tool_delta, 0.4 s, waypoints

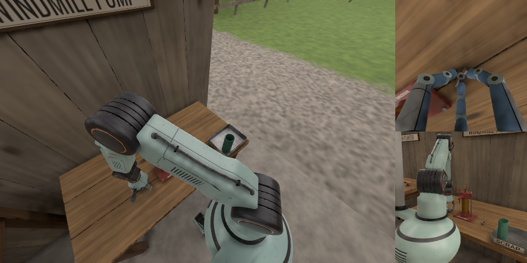R -297 772 208, 0 100 0, -90 0 43, 23, tips 0 -19 147, 17 10 146, -17 10 146. Base. Camera 796, 0 79 61, 100 0 0

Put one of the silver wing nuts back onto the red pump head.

R500500511500500499477t500513495i485491493m515492493 B500500500
